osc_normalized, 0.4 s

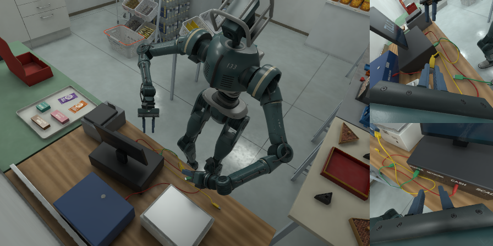R 461 -131 119, 46 53 -71, 76 -65 1, 34. L 505 185 143, 8 -86 -50, -76 27 -59, 11. Base. Camera 973 499 1080, -54 -41 -74, -69 72 10

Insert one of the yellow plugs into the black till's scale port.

[0.148, 0.235, 0.354, 0.003, 0.451, 0.021, 0.38, 0.128, -0.597, 0.223, -0.138, -0.439, -0.334, 1.00, 0.000, 0.000, 0.000]
